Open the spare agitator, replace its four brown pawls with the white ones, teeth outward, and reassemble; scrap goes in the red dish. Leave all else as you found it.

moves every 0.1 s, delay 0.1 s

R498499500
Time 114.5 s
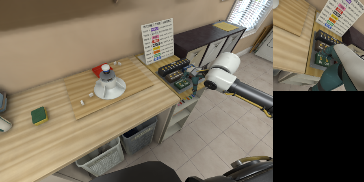C548 R569613365500600500474500596096t515488623i521606624m504606625r487607622l472604602e619570273 E485547

R499498501
R501496503501501499500
R504492507502503499500
R508489510502505499500
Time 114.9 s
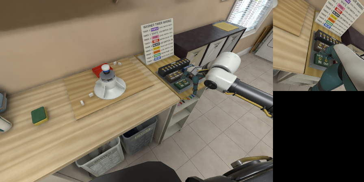C548 R570612366500600501475499597096t515488623i521606624m504606625r487607622l472604602e619572273 E485547

R511485513503507498500
R513482515503508498500
R513481515503509498500
R512480515502510498500
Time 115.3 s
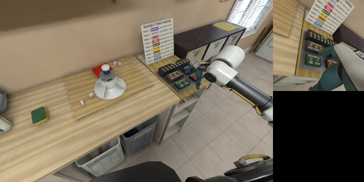C548 R575606371502600504485496599096t515488623i521606624m504606625r487607622l472604602e616578275 E485547

R509479514501510499500
R506479512500510500500
R503480510499509501500
R499481508498507502500
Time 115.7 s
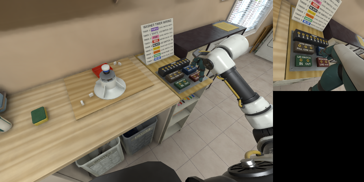C548 R579598377503600505500495600096t515488623i521606624m504606625r487607622l472604602e604592286 E485547

R496483506498506502500
R494485504498505501500
R493487502498503501500
R494490501498502501500
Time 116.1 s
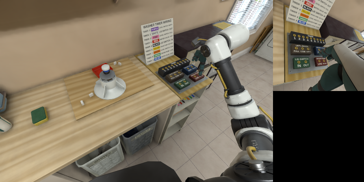C548 R578592379501600501507499600096t515488623i521606624m504606625r487607622l472604602e593595295 E485547

R497493500
R498496499
hold
hold
